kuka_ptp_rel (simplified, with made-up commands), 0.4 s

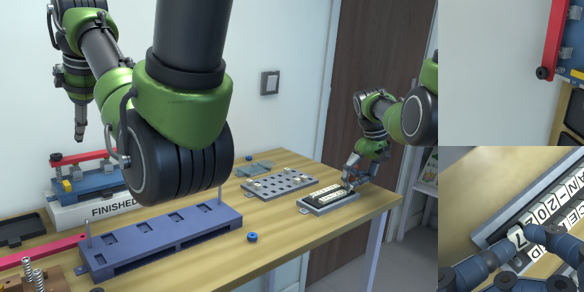R joints 41 -1 89 -17 -86 -100, 368 -442 46, 17 35 -92, 47 80 38, 0, tips 0 -4 142, 12 19 146, -12 -22 98. L joints 0 9 113 0 -105 0, 636 221 302, 83 0 -55, -55 0 -83, 126, tips 0 75 145, 12 -74 147, -12 -74 147. Torso joints 842. Base. Camera -135 384 471, 76 -55 -34, -58 -82 2

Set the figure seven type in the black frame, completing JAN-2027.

R: PTP_REL {A1 -6.12, A2 1.04, A3 -1.69, A4 -8.45, A5 -3.51, A6 5.46}
L: PTP_REL {A1 0.00, A2 -0.08, A3 0.14, A4 0.00, A5 -0.04, A6 0.00}
